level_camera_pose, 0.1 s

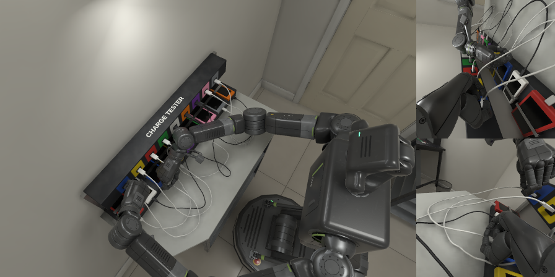R -162 996 319, -2 97 -22, -64 -19 -75, 0, tips 17 40 106, 19 53 109, 6 45 63, -10 43 56, -22 42 51. L -283 869 256, -58 71 40, -56 0 -83, 2, tips 17 -34 106, 18 -58 108, 6 -43 74, -10 -40 66, -21 -39 59. Base. Camera 1049, -1 88 48, 100 1 0
R459749330498597478436481425000t500500500i500500500m500500500r500500500l500500500 L429717314442571540444500417002t500500500i500500500m500500500r500500500l500500500 B500500500

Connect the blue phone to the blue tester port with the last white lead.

R459749330499597477436481425000t505526479i507475478 L429717314441571540444500417001t500498500i499501500
